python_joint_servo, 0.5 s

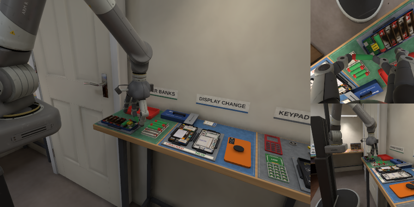R joints 60 20 32 123 -23 48 -97, 431 -210 69, 1 6 -100, 45 89 6, 59, tips 0 -42 176, 30 99 175, 0 40 178, -30 99 175. Torso joints 761. Base. Camera -101 -705 406, 75 56 -35, 61 -79 2
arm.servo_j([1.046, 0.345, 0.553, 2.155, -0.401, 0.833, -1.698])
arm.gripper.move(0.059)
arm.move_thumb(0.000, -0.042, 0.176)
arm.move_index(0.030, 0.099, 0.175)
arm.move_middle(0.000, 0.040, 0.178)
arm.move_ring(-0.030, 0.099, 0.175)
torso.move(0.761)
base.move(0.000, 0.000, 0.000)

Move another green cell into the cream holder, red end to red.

arm.servo_j([1.171, 0.499, 0.612, 2.016, -0.558, 0.919, -2.334])
arm.gripper.move(0.044)
arm.move_thumb(0.000, -0.026, 0.173)
arm.move_middle(0.000, 0.013, 0.171)
